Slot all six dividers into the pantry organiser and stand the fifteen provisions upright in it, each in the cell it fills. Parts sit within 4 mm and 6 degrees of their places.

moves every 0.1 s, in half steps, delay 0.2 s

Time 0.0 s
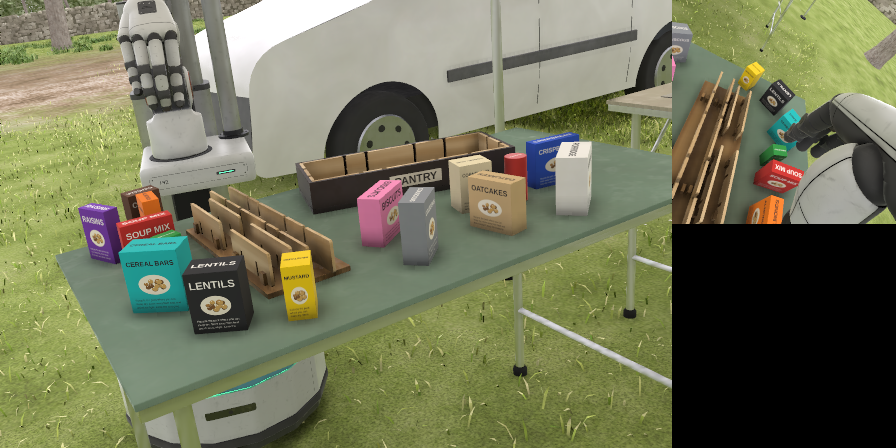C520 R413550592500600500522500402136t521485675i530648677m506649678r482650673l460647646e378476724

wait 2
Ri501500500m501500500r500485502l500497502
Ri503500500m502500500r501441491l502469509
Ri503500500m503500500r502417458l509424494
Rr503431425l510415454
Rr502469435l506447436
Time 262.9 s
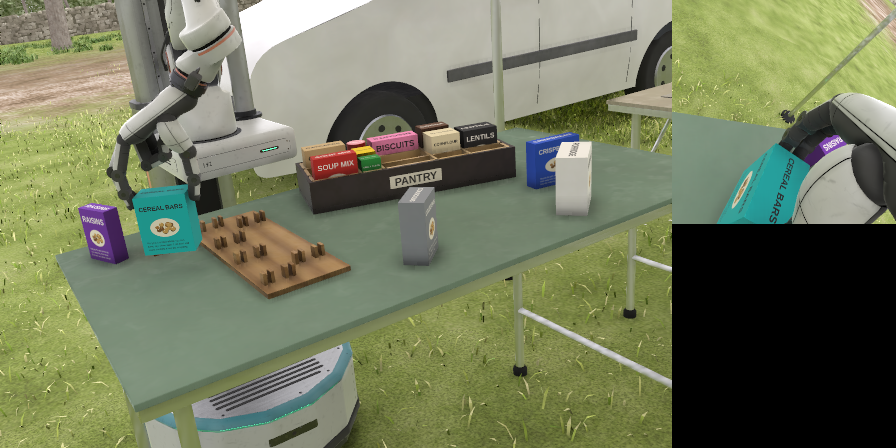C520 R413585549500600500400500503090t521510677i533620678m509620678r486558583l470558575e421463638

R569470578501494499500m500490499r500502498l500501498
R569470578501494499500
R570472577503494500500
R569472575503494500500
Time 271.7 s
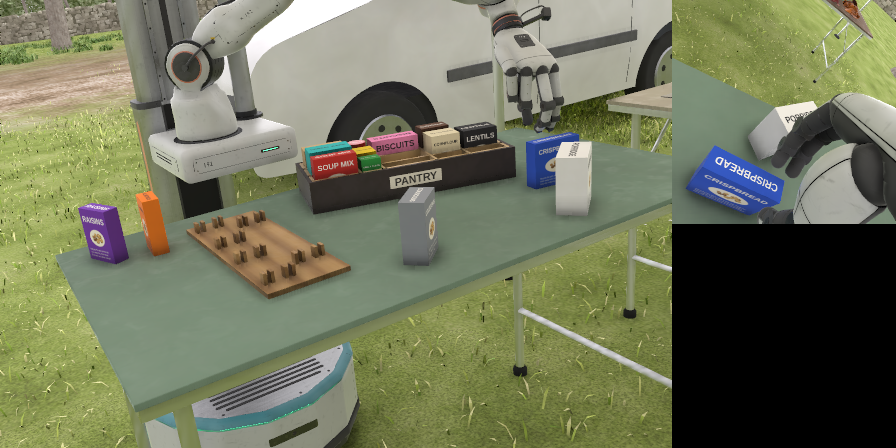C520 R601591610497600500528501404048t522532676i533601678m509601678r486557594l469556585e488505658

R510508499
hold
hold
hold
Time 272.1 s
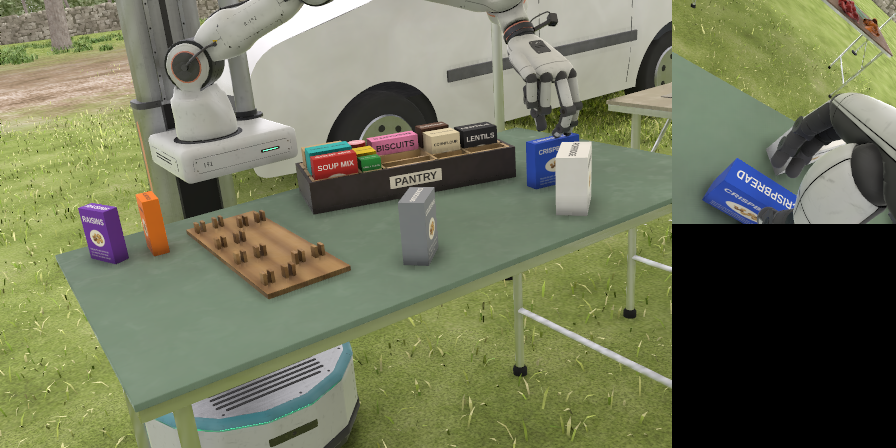C520 R605594609499600500533500406048t522532676i533601678m509601678r486557594l469556585e489508657

hold
R497498500
R497500500
R497504500
R497514500
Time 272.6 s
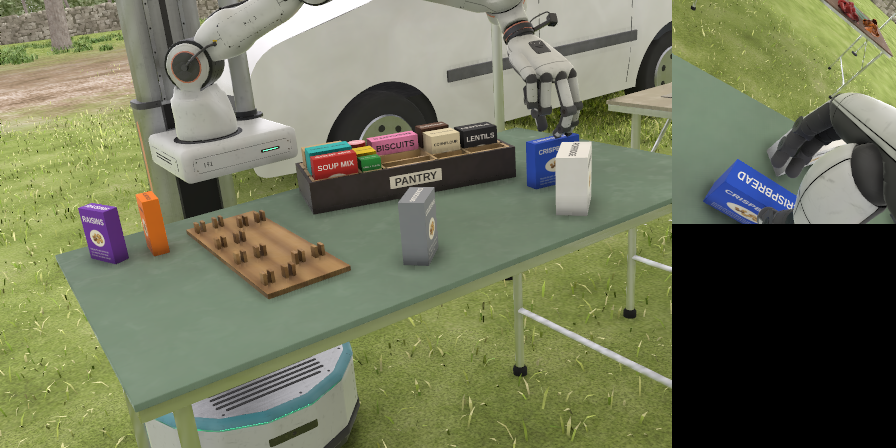C520 R605594609500600500533500406048t522532676i533601678m509601678r486557594l469556585e489507657

R497524500500498500500
R497528500
R499526501t500505500i500498500m500497500r500501499l501500499
R499522501t500502500m500498500r500501500l501500500
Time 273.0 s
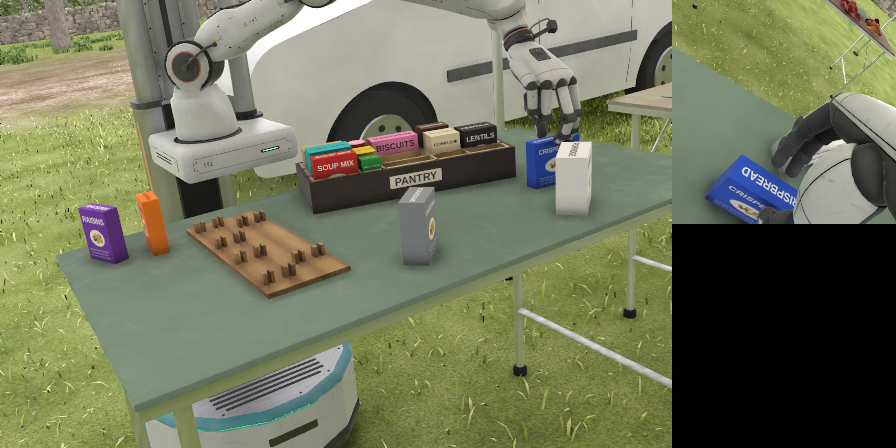C520 R605599609499600500534500406048t522532676i533601678m509601678r486557594l469556585e490509657

R497518503t500502500i500499500
R497508500t500509498i500495499m500495498r499500497l500500497
R497500500t500501500i500499500m500499500r499500500l500500499
Rt500506499i500497500m500496499r500500498l500500498
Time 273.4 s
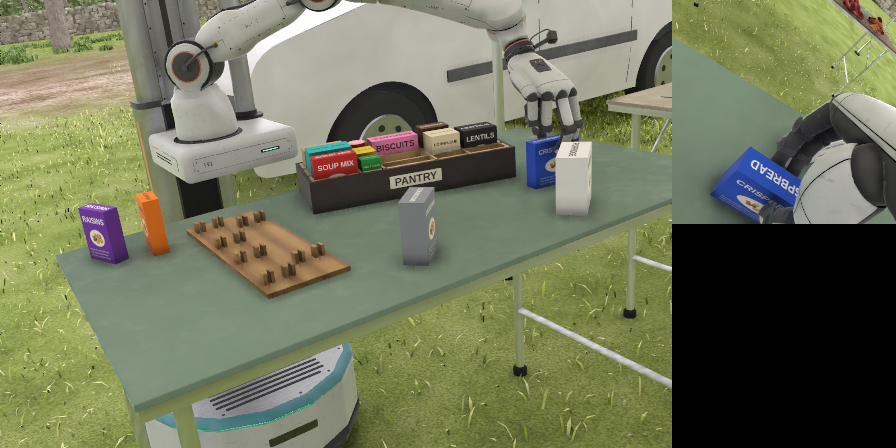C520 R605603609500600500534500406040t522537676i533598678m509598678r486557593l470556584e490511657

Rt499497501i500500501m500500501r500500502l500500502
Rt500501501i500496501m500496501
Rt500501501i500496500
Rt500504500i500494500m500495500
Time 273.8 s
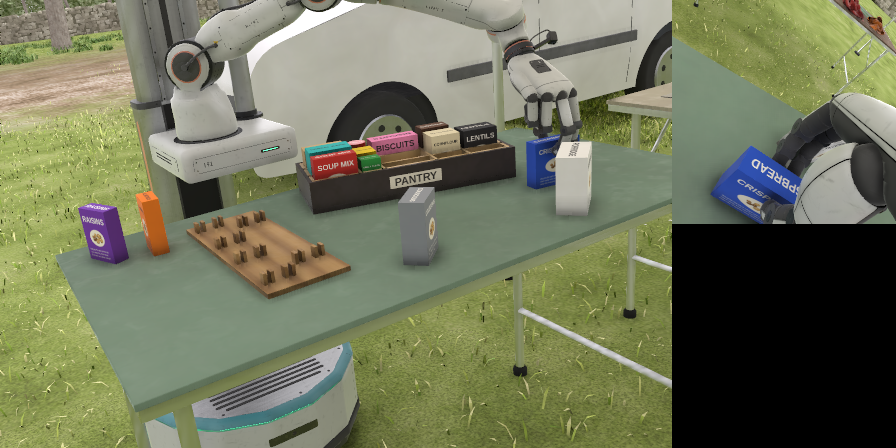C520 R605603609500600500534500406036t521538676i533596678m509595678r486557593l469556584e490511657

Rt500505500i500494500m500494500
Rt500501500i500499500m500499500
Rt500508498i500497498m500497498r500500498l501500498
Rt501516496i499494498m500494497r500500496l501500496
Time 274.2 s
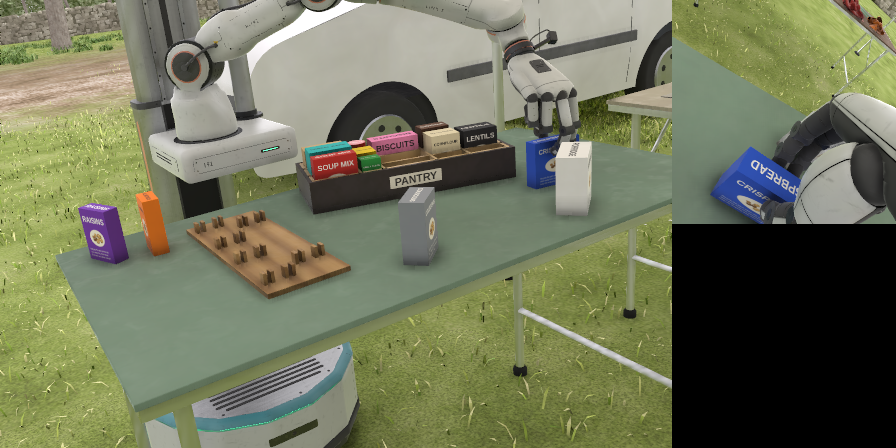C520 R605603609500600500534500406030t521540677i534591679m509591679r486557594l469556585e490511656

Rt501519494i499491497m500491496r500500496
R496488501r500500496l501501496
R493478501t502518495i499490497m499490496r500500496l501501496
R482460504500502500500r500501496
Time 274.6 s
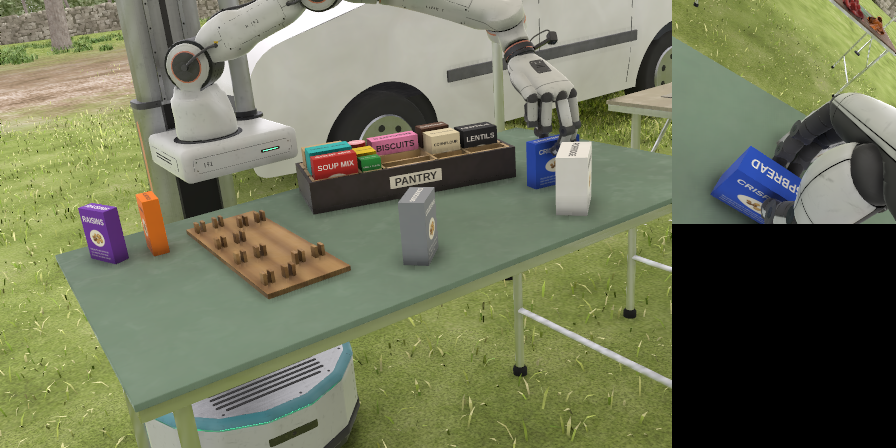C520 R605603609500600500534500406027t521542676i534591678m509591678r486557589l470556580e490510657

R464448506r500501496l500501497
R440438510500502500500i498491498r500501496l500501497
R420438512500504500500
R409440515500506500500m500491497r500501496l500501497
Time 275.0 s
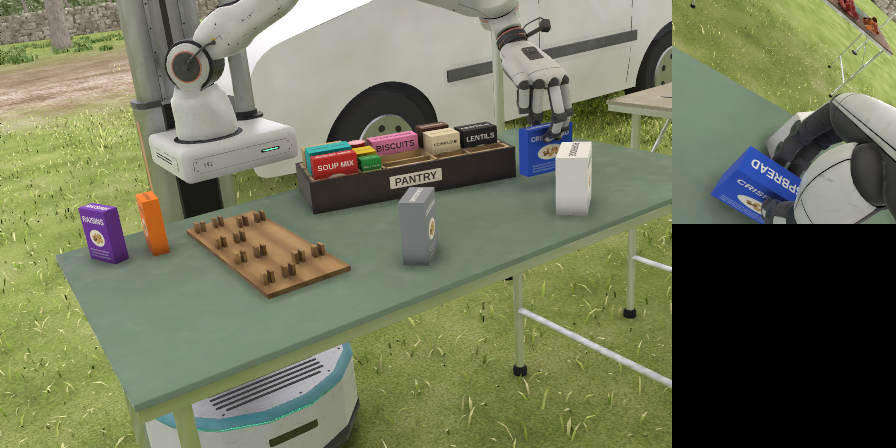C520 R597593610500600500533500406027t522542676i534591678m509591678r486558584l470558576e484498658

R405442516
R405448516500504503500
R402454516500506503500r499502499l500501499
R396464519501506504500
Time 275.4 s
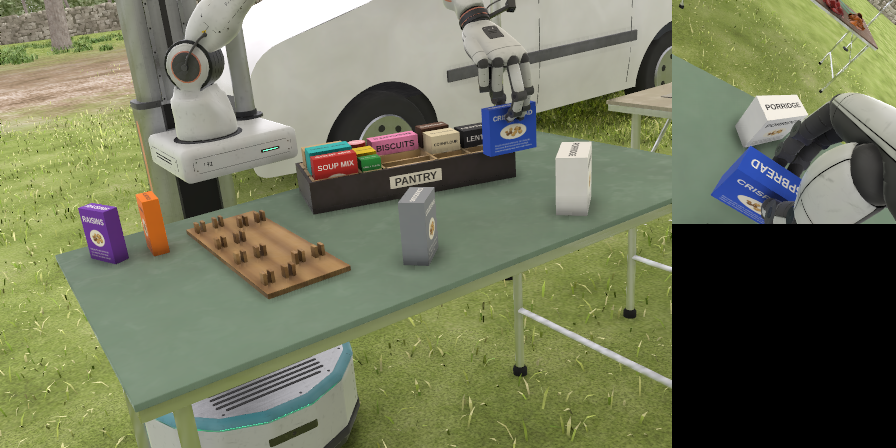C520 R577581613501600499530499405027t522542676i533591678m509591678r486558581l469559573e467478661

R392468517501506504500
R392472517500506503500r500502499
R393474516500506503500
R395476517501506504500
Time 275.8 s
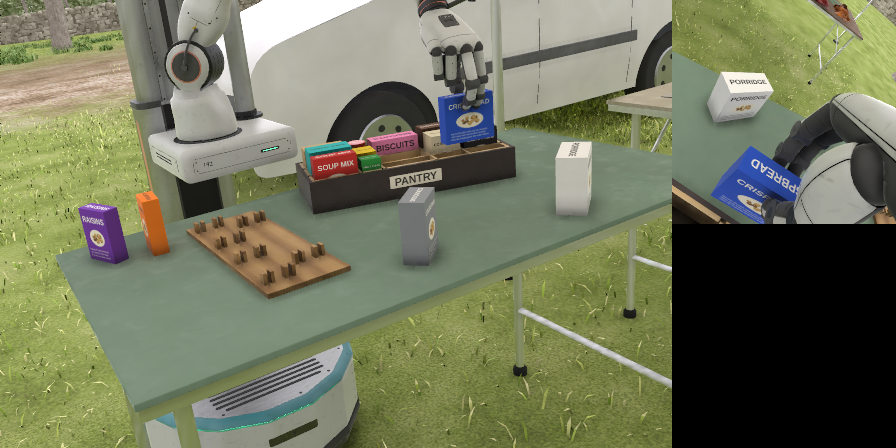C520 R555574617501600499526499403027t522542676i533591678m509591678r486560580l469560572e448465664

R396480516503506503500
R411496513503506503500
R429516509501506504500
R459526506
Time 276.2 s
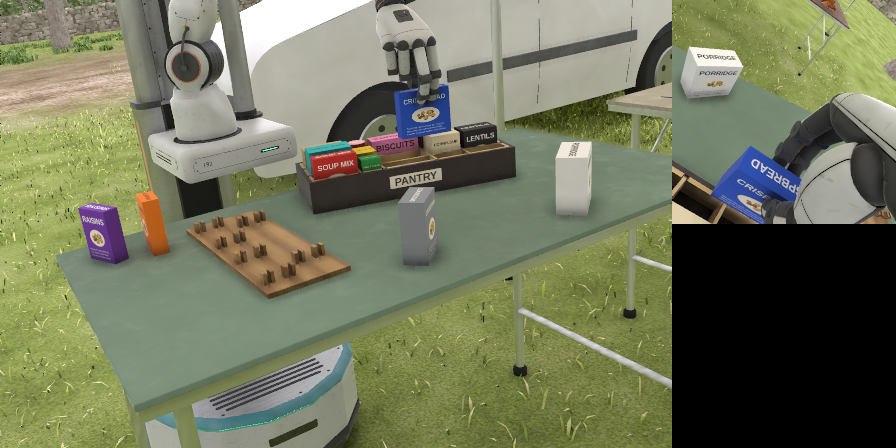C520 R533571621501600500522500402027t522542676i533591678m509591678r486561579l469560572e430459668

R482526504
R494516500
hold
hold
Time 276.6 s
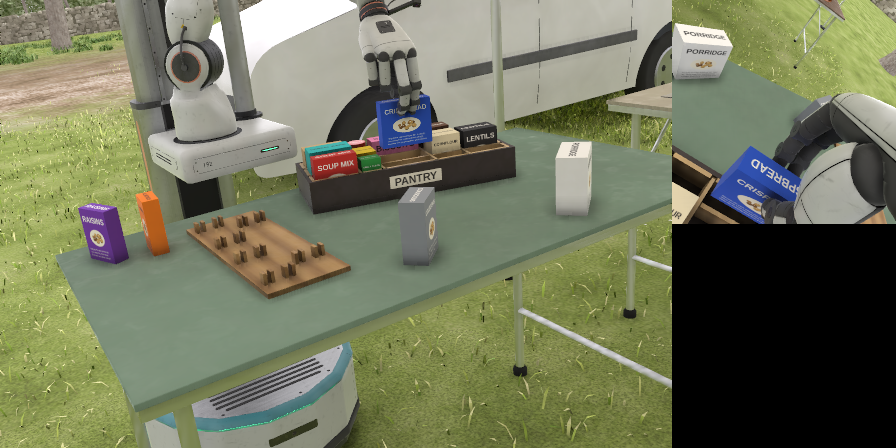C520 R528576622500600500520500402027t522542676i533591678m509591678r486561579l469560572e429458668

hold
R497500500
R497504500499500499500
R497516500
R497526500499498499500
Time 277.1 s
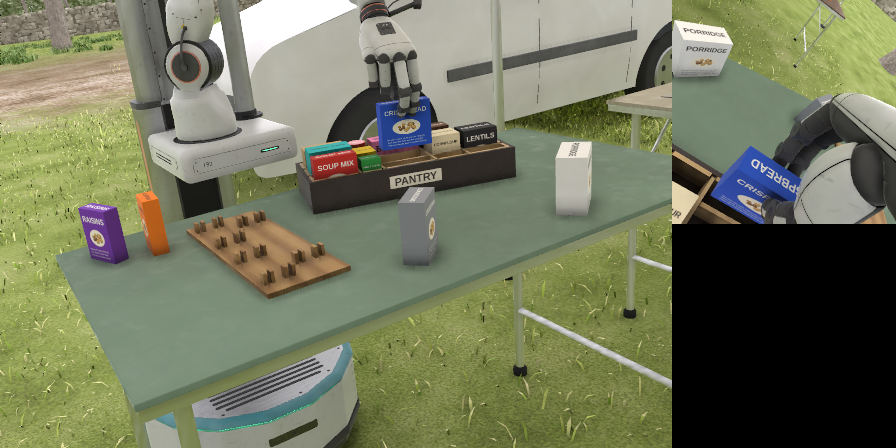C520 R527577621500600500520500402027t522542676i533591678m509591678r486561579l469560572e429458668

R499532499
R497532500500500497500
R497526500
R497518500
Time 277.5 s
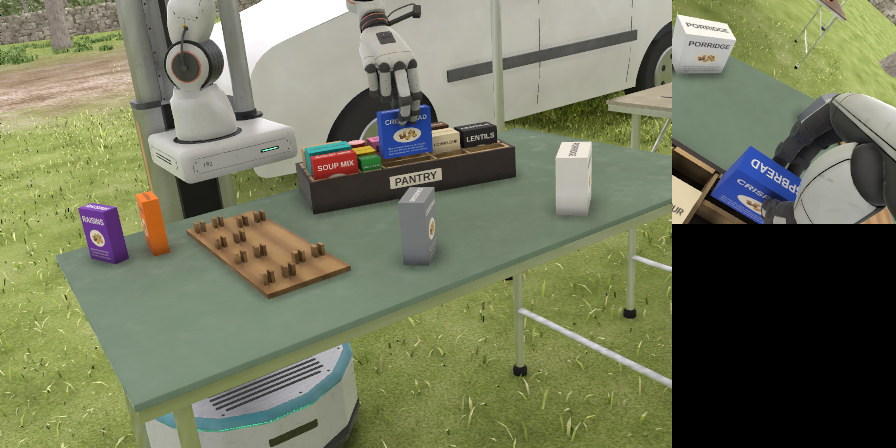C520 R528583621500600499521499402027t522542676i533591678m509591678r486561579l469560572e432459667

R499510501
R497506500
hold
hold
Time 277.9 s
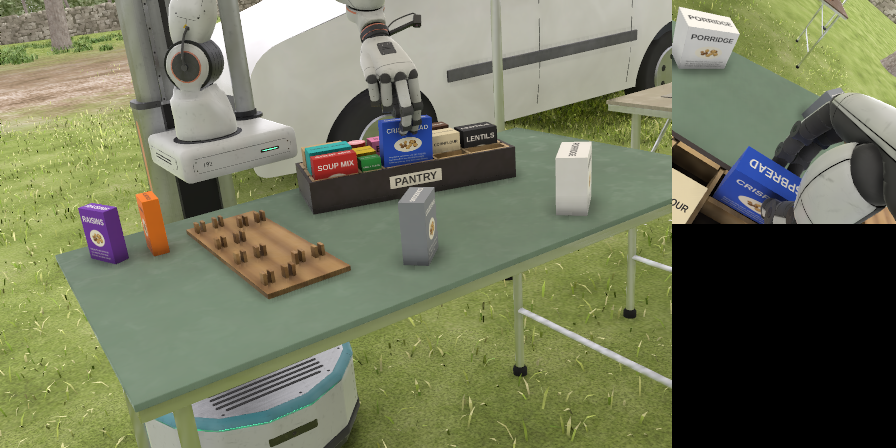C520 R528587621501600499521499402027t522542676i533591678m509591678r486561579l469560572e434460667

hold
R497500500
R497496500
R497490500
R497484500
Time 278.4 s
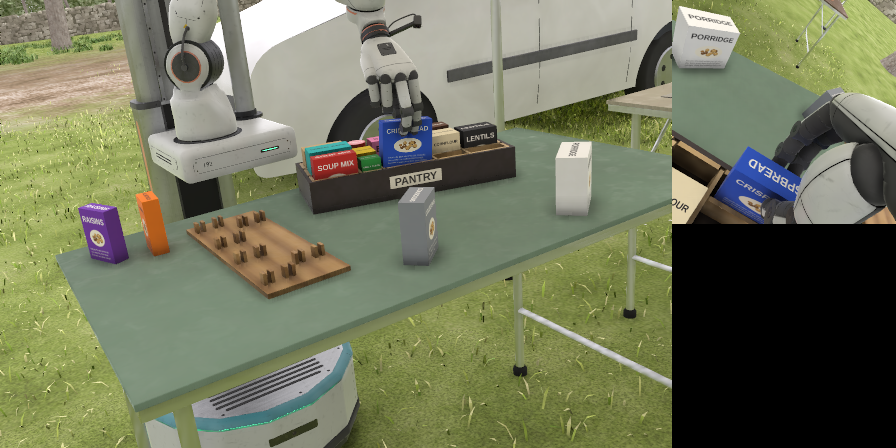C520 R528587621501600499521499402027t522542676i533591678m509590678r486561579l469560572e434460667

R497480500
R497478500
R499482499
R499490499
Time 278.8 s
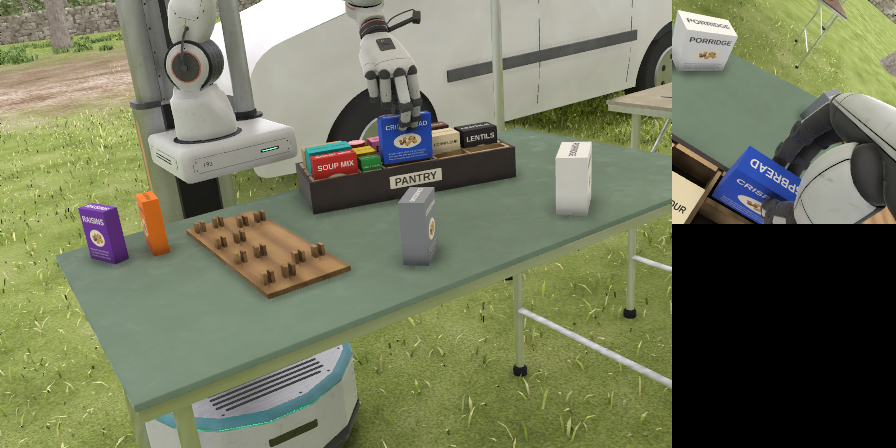C520 R527583621501600499521499402027t522542676i533591678m509591678r486561579l469560572e431459667

hold
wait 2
R497500500
R497504500500498497500
R496508501
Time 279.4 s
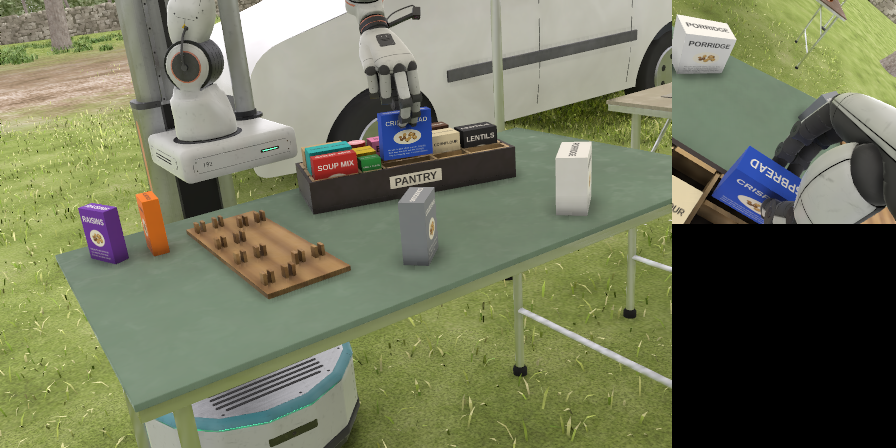C520 R527582621501600499521499402027t522542676i533591678m509591678r486561579l469560572e431459667

R497510500500500497500
R499512501500500497500
R497514500
R497512500
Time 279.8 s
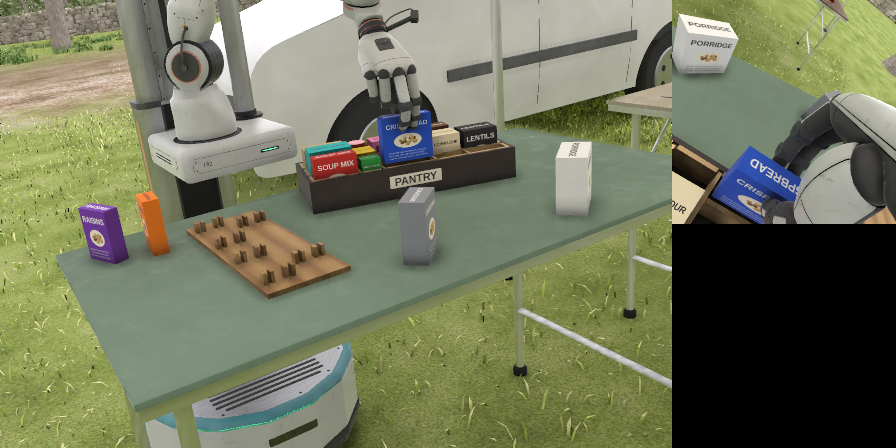C520 R527585621503600499522499402027t522542676i533591678m509591678r486561579l469560572e432459667

R499508499
R497504500
R497500500
hold
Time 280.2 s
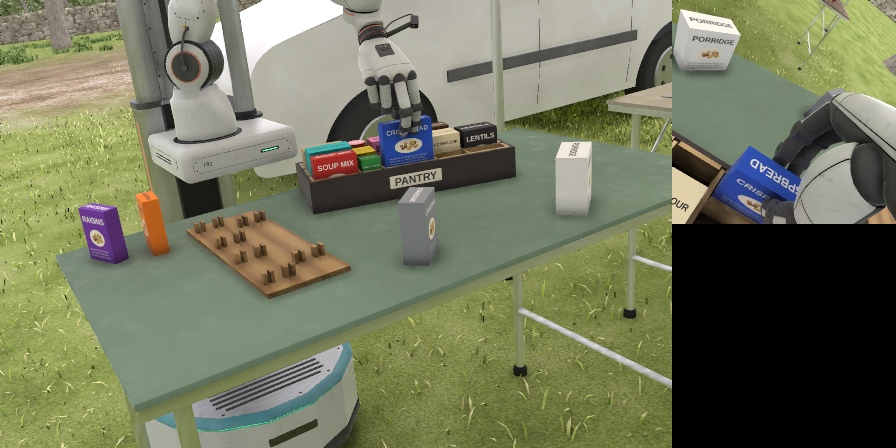C520 R527587621503600499522499402027t522542676i533591678m509591678r486561579l469560572e433459667

hold
R500502500
R500510500
R497526500
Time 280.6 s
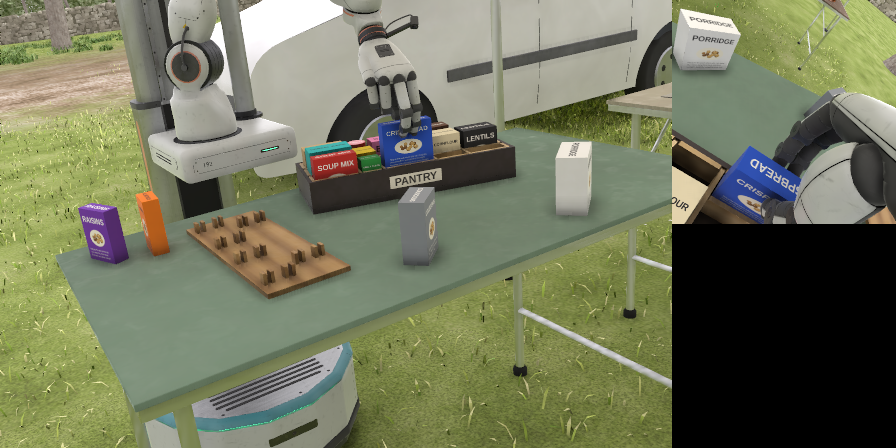C520 R527588621503600499522499402027t522542676i533591678m509591678r486561579l469560572e433459667

R497540500501500499500
R497546500t500518495i499490497
R499542499
R497530500
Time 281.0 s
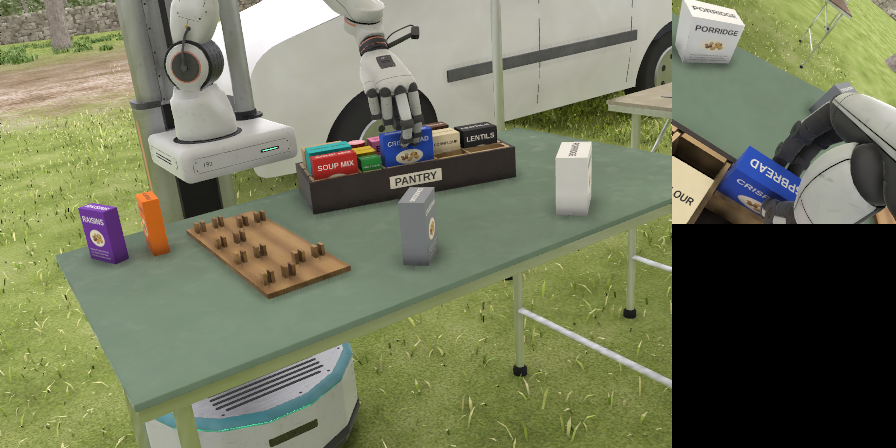C520 R528596621503600500522499402027t522542676i533591678m509591678r486561579l469560572e439461666

R499516501t501513497i499493498m499493498
R499504501t500505499i500498499m500498499
R497500500t500499500i500501500m500501500
Rt500499500i500501500
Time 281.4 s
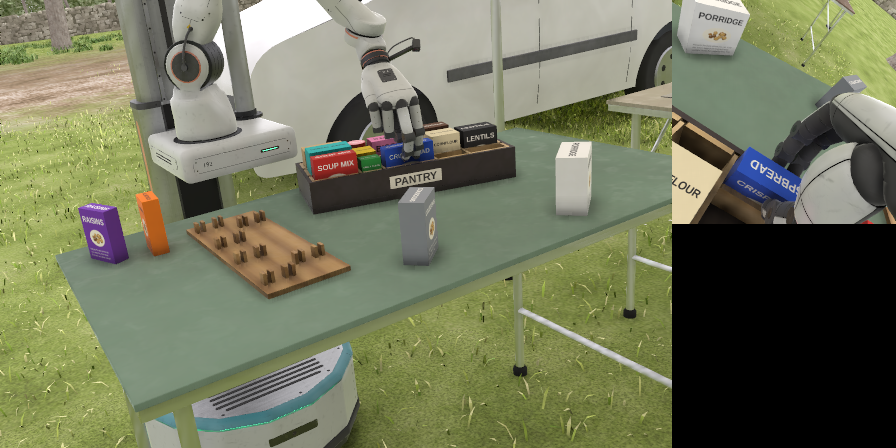C520 R528600621504600500522499402028t521541676i534591678m509591678r486561579l469560572e442462665

Rt500498500i500502500m500502500
Rt500498500i500502500m500502500
Rt500496500i500505500m500505500r500499502l500499502
Rr500500505l500500504
Rt500498500r500497508l500498505
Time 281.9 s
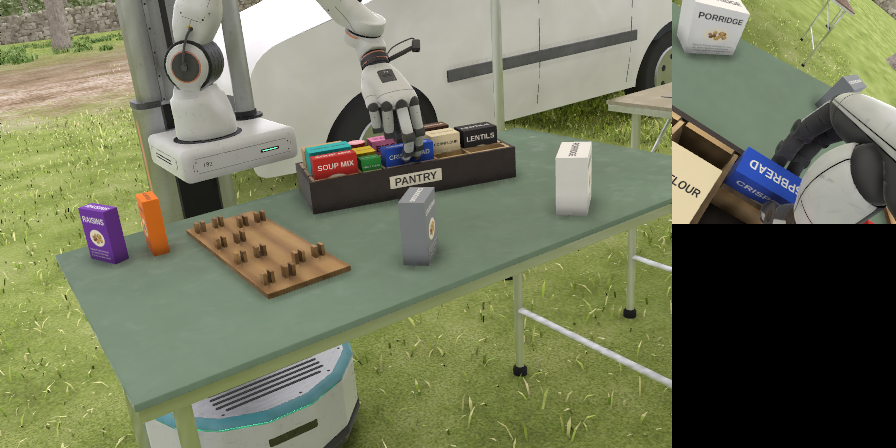C520 R528600621504600500522499402036t521538676i534595678m509595678r486561580l469559573e442462665

Rr500498504l501497508
Rr500496506
Rr500497505l501500504
Rl501500502
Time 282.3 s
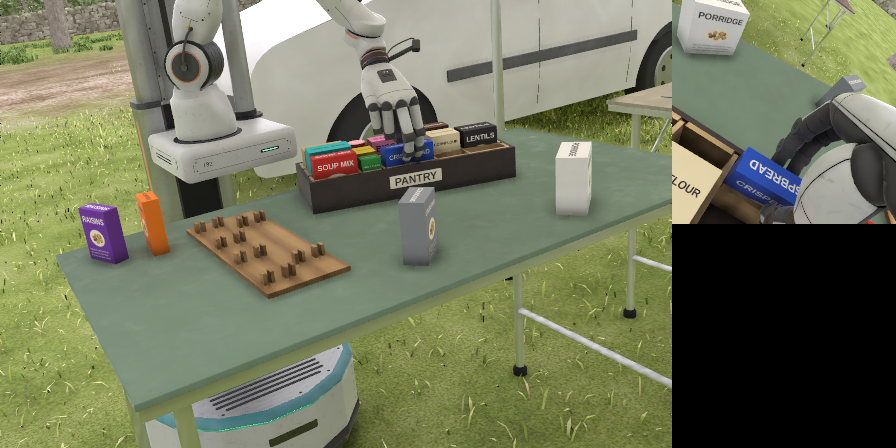C520 R528600621504600500522499402040t521536676i534597678m509598678r486558587l469556581e442462665

Rr500500503l501500502
Rr500501502
R499496499t500497500i500503500m500502500l500499501
R500482497t500491500i500508500m500508500r500501501
R502464490500498500500t500486500i500513500m500513500
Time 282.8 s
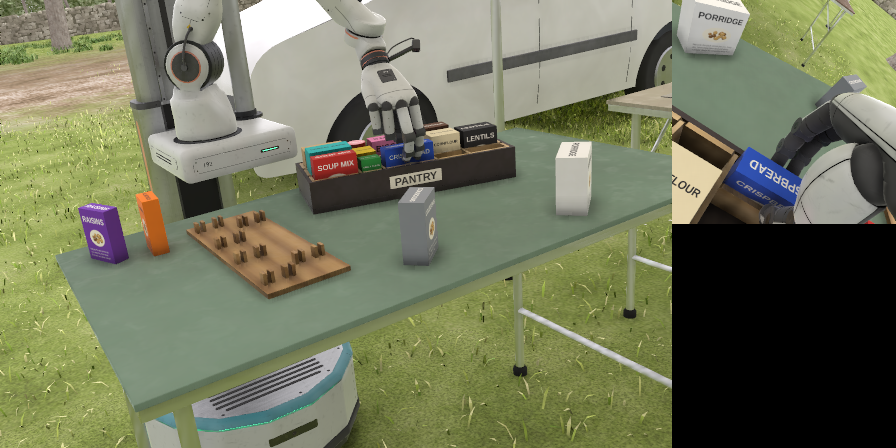C520 R528600621504600500522499402041t521535676i534598678m509598678r486556593l470556584e442462665

R506446472500496500500t500484500i500516500m500516500
R514440451500494500500t500483500i500517500m500517500
R519454424499490501500t500485500i500515500m500515500
R518474403499488501500
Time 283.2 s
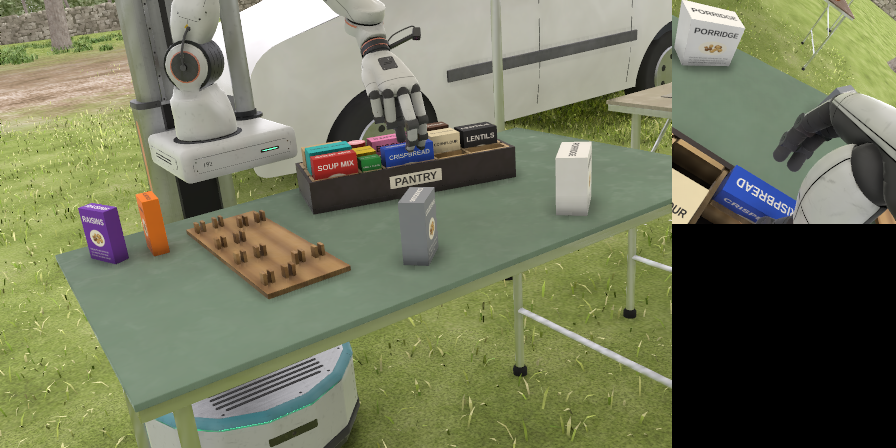C520 R530590615504600500524499403078t521517677i534617678m509616678r486557593l469555584e436461665

R510490388500488500500
R500494384499488499500
R486496384499488499500
R476496388496490498500
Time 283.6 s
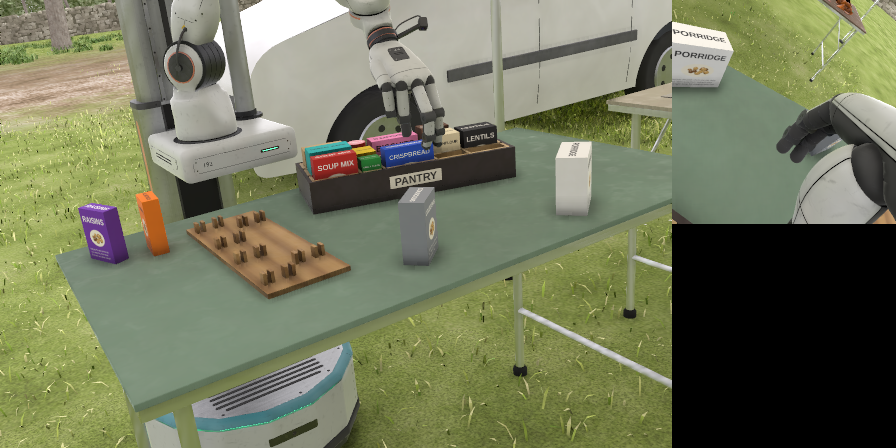C520 R532587592502600501534500406097t521508677i534626678m509626678r486557594l469555584e439462657

R463496389496490498500
R453496393499490499500
R446498400499492499500
R440496408496492498500
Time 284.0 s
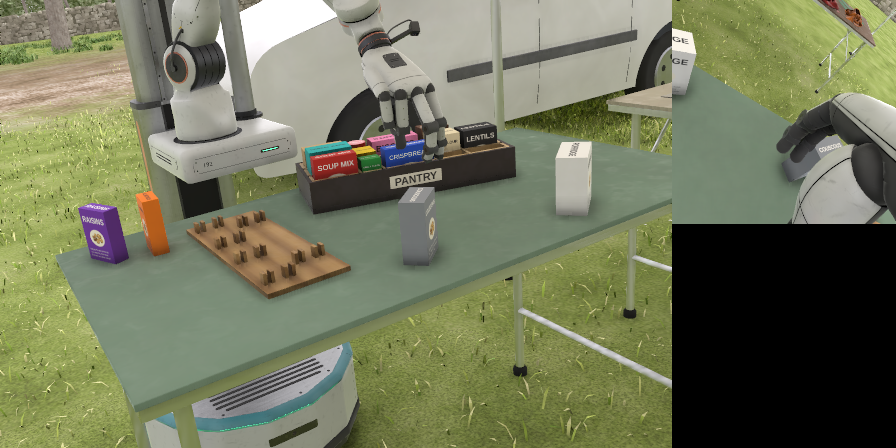C520 R525587568502600501542500409097t521508677i534626678m509626678r486557594l469555584e439464648

R437496422496494498500
R437498430497494500500
R441498443499494501500
R442496450499496501500
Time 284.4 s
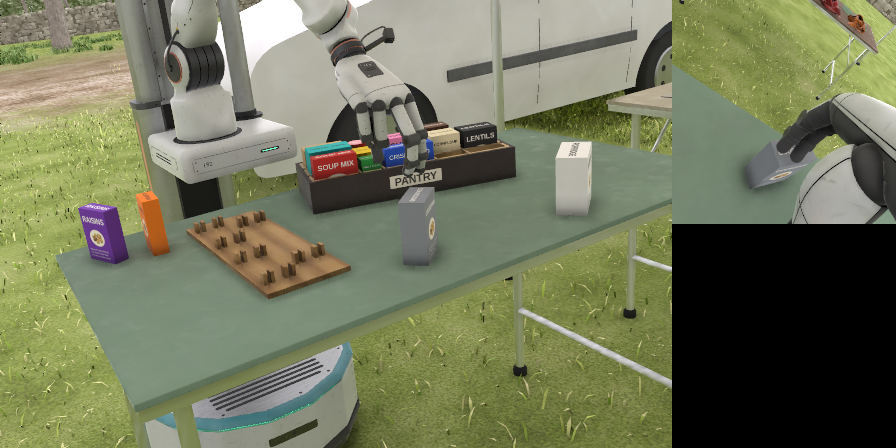C520 R513587550502600501547499412097t521508677i534626678m509626678r486557594l469555584e435465642

R445496456497496500500
R444498459499496499500
R443498463500496500500
R441498465499496501500
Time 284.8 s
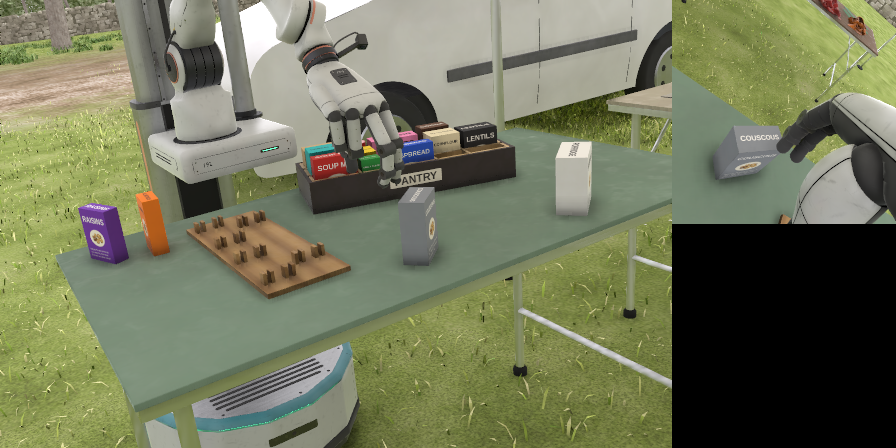C520 R501587540503600500550499414097t521508677i534626678m509626678r486557594l469555584e431466638

R440500469499496501500
R436500470499496501500
R427500470500494500500
R421500473500494500500
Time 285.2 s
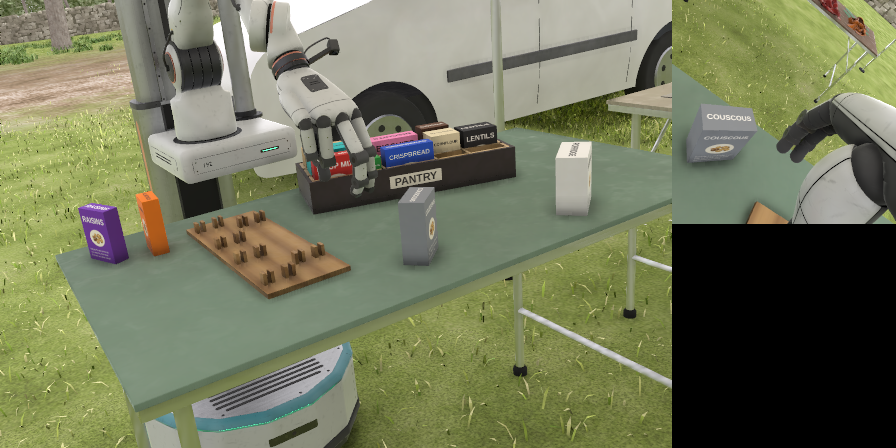C520 R488587532502600500553499415097t521508677i534626678m509626678r486557594l469555584e427466635

R414500474499494501500
R404500475499494501500
R394500479500494500500
R386500482501494501500
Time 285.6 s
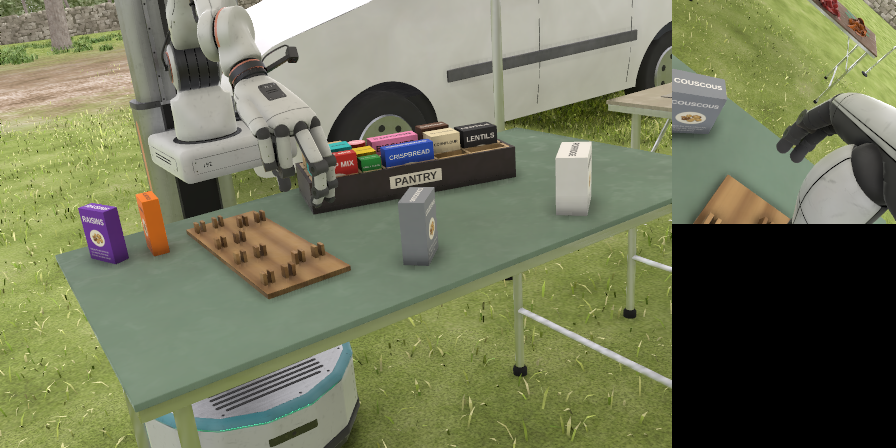C520 R469587526502600500557499418097t521508677i534626678m509626678r486557594l469555584e421466633

R386500490500492503500
R384500497500492503500
R382500507499492501500
R381500514500492503500
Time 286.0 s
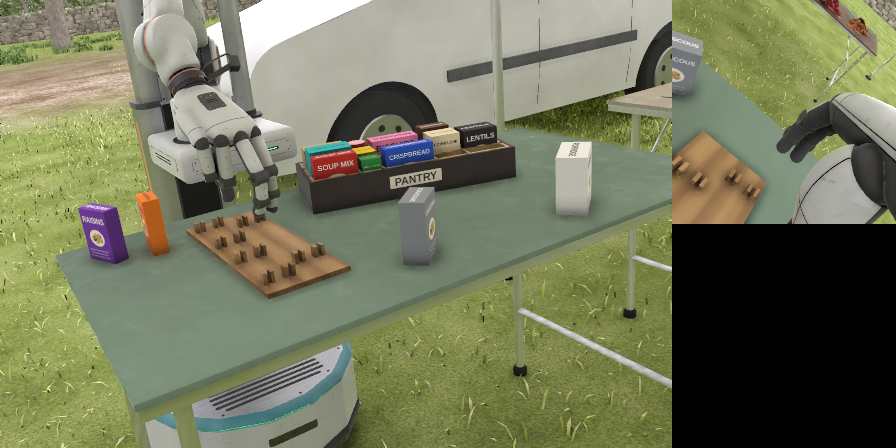C520 R444587523502600500562499421097t521508677i534626678m509626678r486557594l469555584e413466631

R385500524501492501500
R386500531501492501500
R389500540501492501500
R393502547503492503500
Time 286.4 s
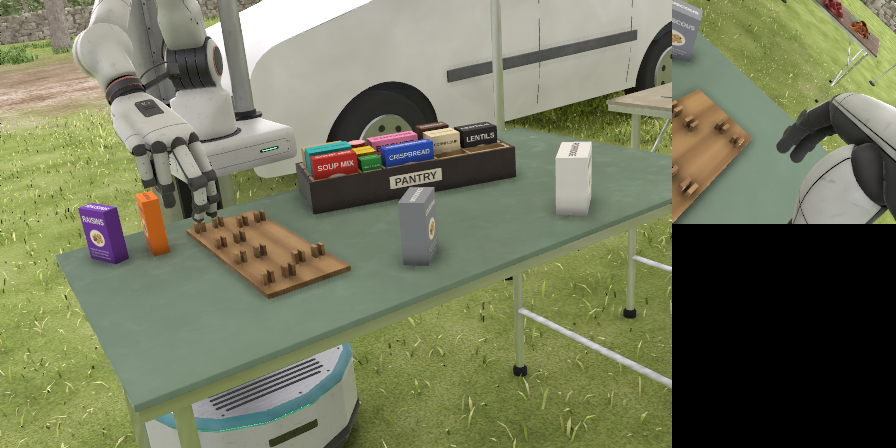C520 R418587527502600499566498425097t521508677i534626678m509626678r486557594l469555584e404465633

R398502555503492503500
R401502564503490503500
R406500573503490503500
R412502578503490503500
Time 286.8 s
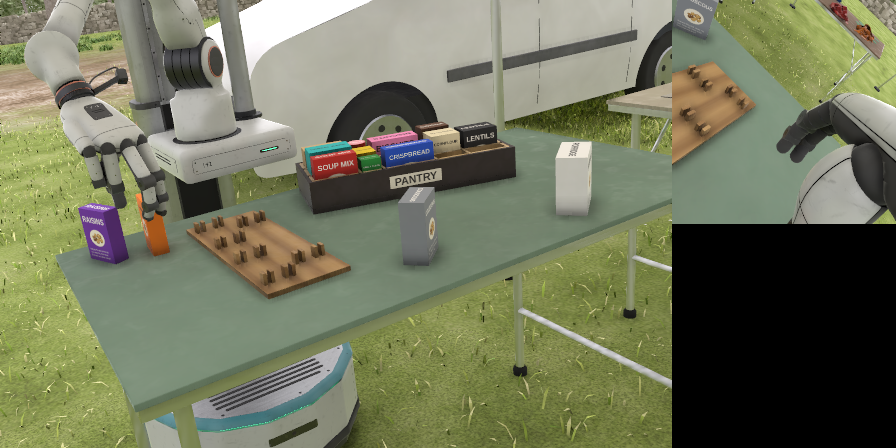C520 R396587538502600499571497430097t521508677i534626678m509626678r486557594l469555584e397464637

R420502587503490503500
R425502593504488504500
R438504592506488503500
R450508586506490503500
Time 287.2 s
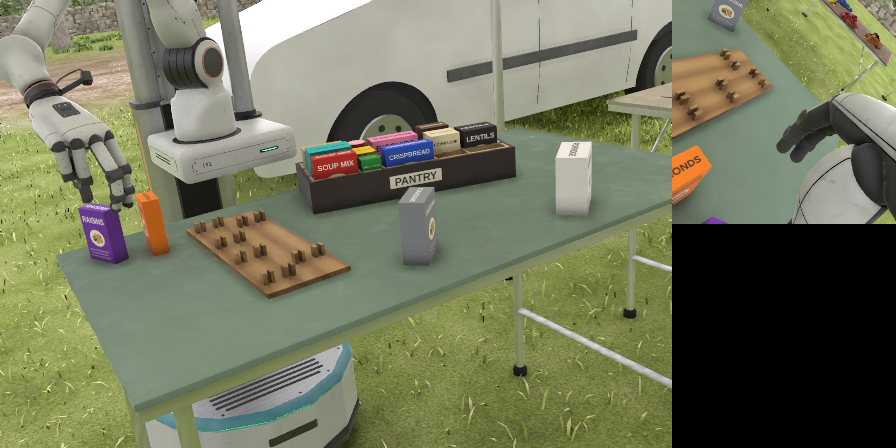C520 R377587557501600498576497435097t521508677i534626678m509626678r486557594l469555584e393462645

R467510564504492502500
R485510539
R495508518
hold
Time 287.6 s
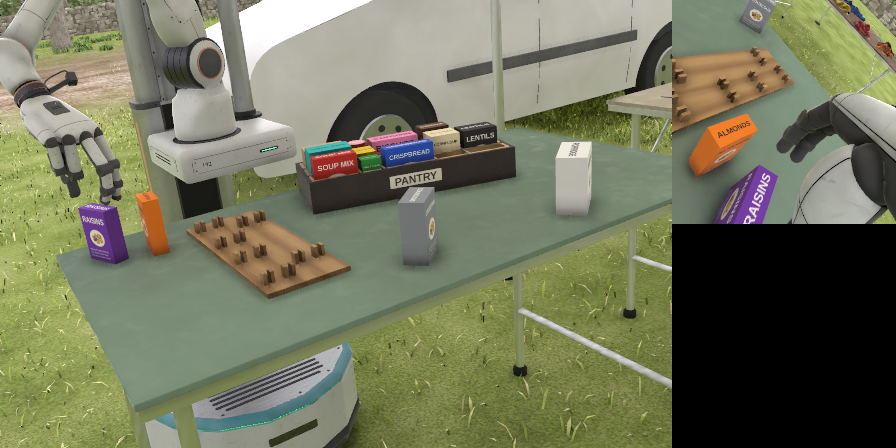C520 R369589571502600498579498439097t521507677i534626678m509626678r486557594l469555584e391461649

R501500501503498503500
hold
hold
R501504501
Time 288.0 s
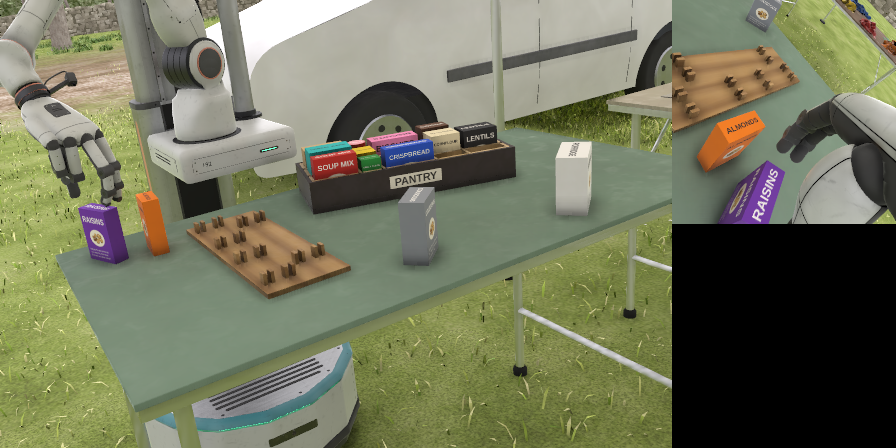C520 R369590571500600500580500440097t521507677i534626678m509626678r486557594l469555584e391461649

R501512501
R503524503
R501532501t500503500i500498500m500497500
R501536501t501505500i500499500m500499499l501500500
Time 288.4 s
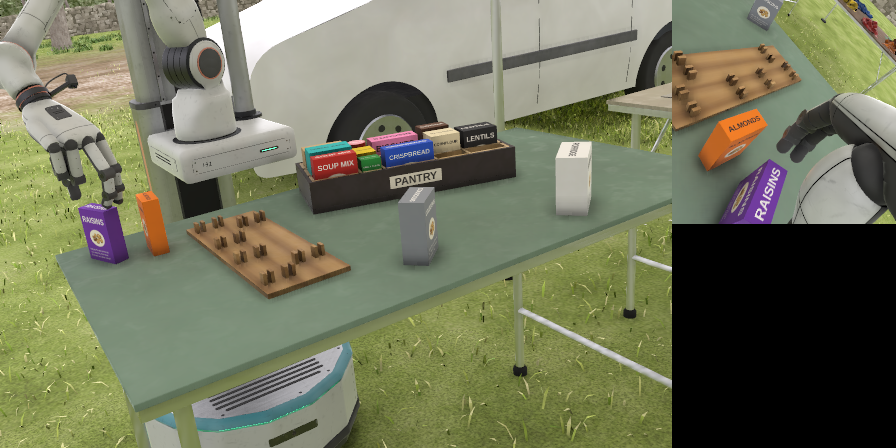C520 R369592572500600500580500440097t521507677i534626678m509626678r486557594l469555584e390462647

R501532501t501511500i499496500m499496499r500501498l501501498
R501526501t500502500i499500500m500499500r499500500l501500500
R501516501t500506500i500496500m500496500r500500499l500500499
R501506501t500501500i500498500m500498500r500500501l500500501
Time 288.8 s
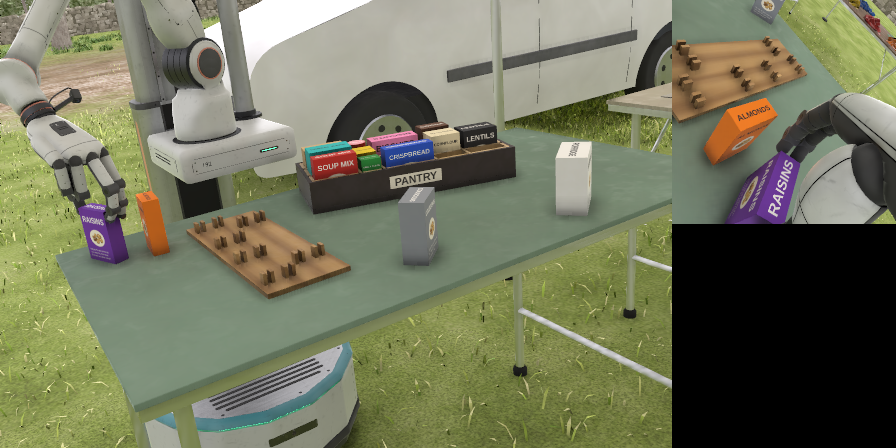C520 R369600572500600500580500440086t522515677i533623678m509622678r486557592l470556583e387464644

Rt500504500i500496500m500495500r500500501l500500501
Rt500499500i500496500m500495500
Ri500496500m500495500
Ri500495500m500501500
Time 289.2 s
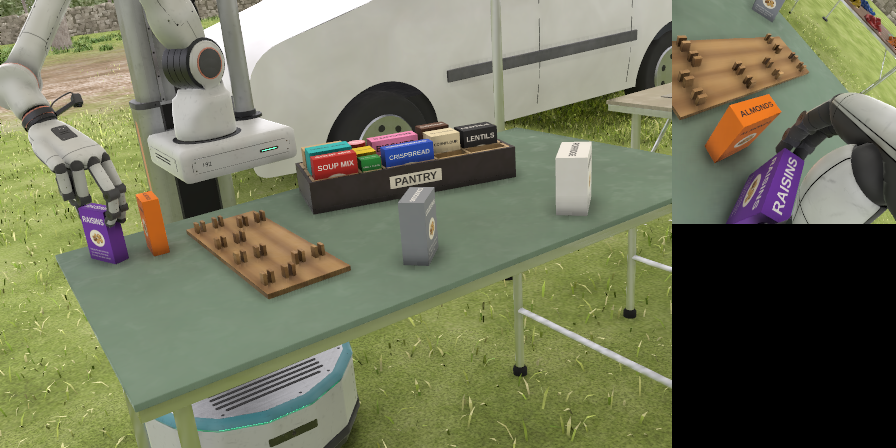C520 R369601572500600500580500440081t522516677i533619678m509619678r486557594l470556584e387464643

Ri500495500
Rt500503500i500499500m500498500
Rt500511500i500497500m500494500r500500497l501500498
Rt501518499i499493500m500490499r500500496l501501496
Rt501520498i499491499m500491498r500500496
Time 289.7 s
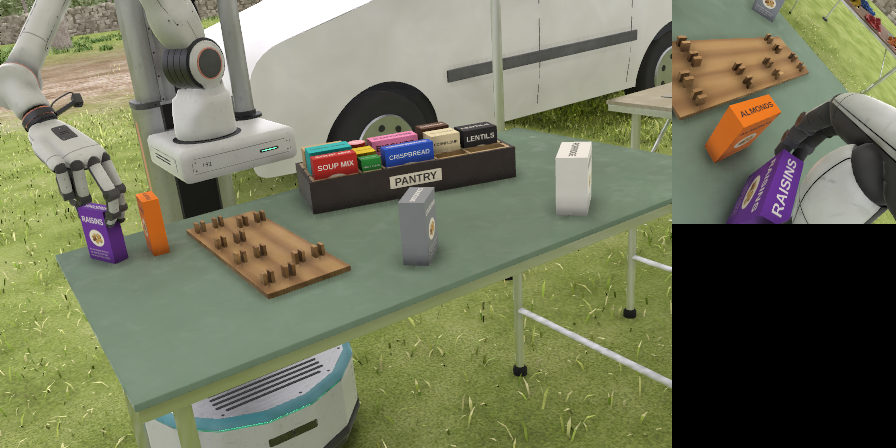C520 R369601572500600500580500440081t521515677i534616678m509617678r486557594l470555585e387464643

R501488501t501520498i499490499m500490498r500500496l501501496
R501472501m500490498r500500496l501501497
R503440500r500501496l501501497
R507410502r500501496l500501497
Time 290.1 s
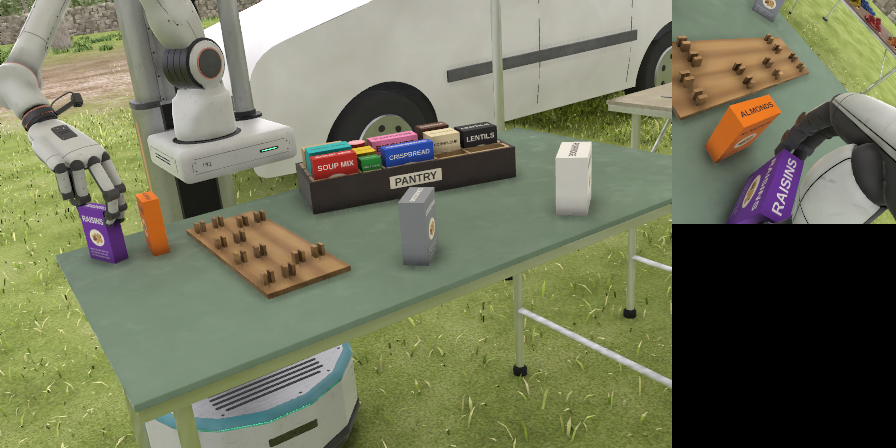C520 R369599572500600500580500440077t522518677i533616678m509616678r486557588l470557579e388463645

R517388503
R527382505501496499500r500501496l500501497
R549398508501492499500
R573426513503492500500r499501497l500501497
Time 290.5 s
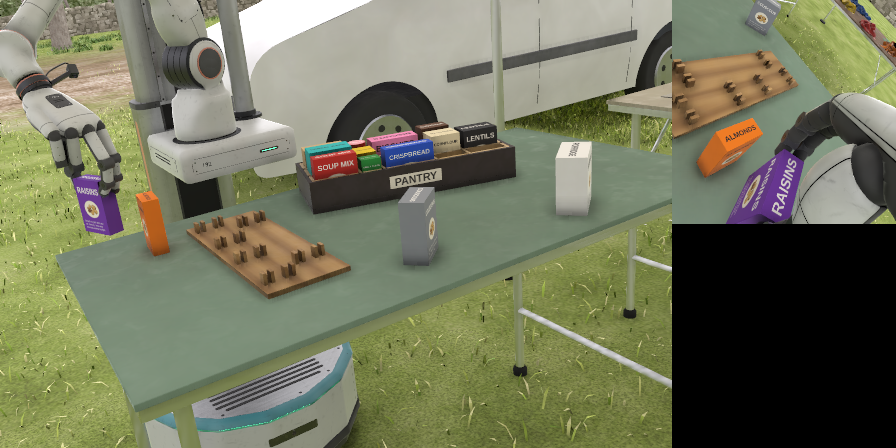C520 R372579572500600499580500440077t522518677i533616678m509616678r486558584l470558576e398458657

R600460518503488500500
R618484520501486499500r499502498
R627496523500486497500
R628498525500484497500
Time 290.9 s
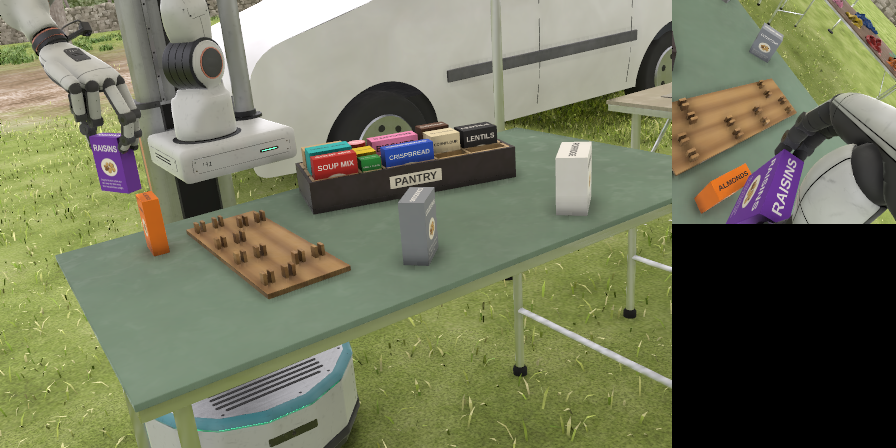C520 R389566575499600500585501447077t522518677i533615678m509616678r486559580l469559573e409456669

R629498526500484497500
R629498526499486496500
R628496527499486496500
R627496529500486494500
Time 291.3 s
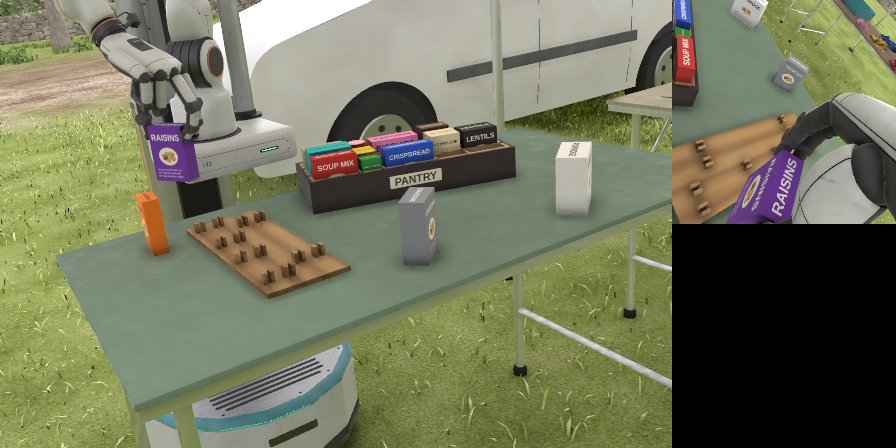C520 R418566581498600500590502457077t522518677i533615678m509616678r486560580l469559573e412457681

R625496530500486494500
R627498532499486496500
R626498534499486496500
R625496536499486496500
